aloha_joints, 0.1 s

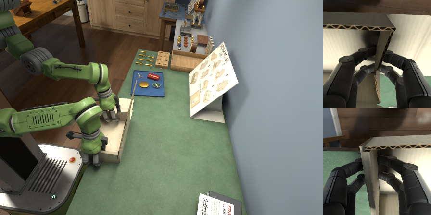R joints -13 -12 67 48 43 -130 -32, 498 -118 835, 0 -7 -100, -2 100 -7, 5, tips 18 -14 144, 18 6 142, -18 7 142, -18 -13 145. L joints -15 -22 72 55 35 -115 -34, 509 95 843, 20 0 -98, -6 100 -1, 0, tips 18 5 145, 18 -7 145, -18 -6 144, -18 6 145. Torso joints 698. Base. Camera 716 -446 1495, 1 71 -70, 99 10 12
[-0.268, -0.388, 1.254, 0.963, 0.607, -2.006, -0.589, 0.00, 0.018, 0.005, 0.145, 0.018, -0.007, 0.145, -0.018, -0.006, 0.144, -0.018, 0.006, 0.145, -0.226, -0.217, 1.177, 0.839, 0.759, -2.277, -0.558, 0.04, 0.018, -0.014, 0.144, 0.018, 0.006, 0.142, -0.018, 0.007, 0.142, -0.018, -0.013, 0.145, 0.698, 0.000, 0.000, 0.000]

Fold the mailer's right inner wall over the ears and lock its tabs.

[-0.270, -0.389, 1.249, 0.968, 0.599, -1.995, -0.594, 0.00, 0.018, -0.024, 0.124, 0.018, 0.036, 0.112, -0.018, 0.036, 0.109, -0.018, -0.038, 0.109, -0.273, -0.192, 1.139, 0.820, 0.673, -2.267, -0.535, 0.00, 0.018, -0.012, 0.143, 0.018, 0.001, 0.140, -0.018, 0.002, 0.140, -0.018, -0.002, 0.141, 0.697, 0.000, 0.000, 0.000]
